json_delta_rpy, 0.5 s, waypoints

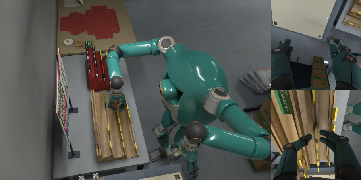R 409 -120 910, 0 -1 -100, -97 25 0, 19, tips 0 -19 146, 12 17 146, -12 18 146. L 332 408 1154, 0 0 -100, 0 -100 0, 126, tips 0 75 145, 12 -74 147, -12 -74 147. Base. Camera 717 689 2083, -30 -58 -76, -90 42 4

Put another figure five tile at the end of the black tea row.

{"right": {"position": {"x": -0.1, "y": 4.5, "z": -12.0}, "rotation": {"roll": 0.3, "pitch": -0.2, "yaw": 0.0}, "grip": 0.16, "thumb": {"thumb_x": 0.0, "thumb_y": -0.4, "thumb_z": 0.0}, "index": {"index_x": 0.0, "index_y": 0.1, "index_z": 0.0}, "middle": {"middle_x": 0.0, "middle_y": -0.8, "middle_z": -0.1}}, "left": {"position": {"x": 0.0, "y": -0.9, "z": 0.3}, "rotation": {"roll": -0.1, "pitch": 0.2, "yaw": 0.0}}, "base": {"forward": -0.2, "left": 0.0, "turn_left": 0.0}}
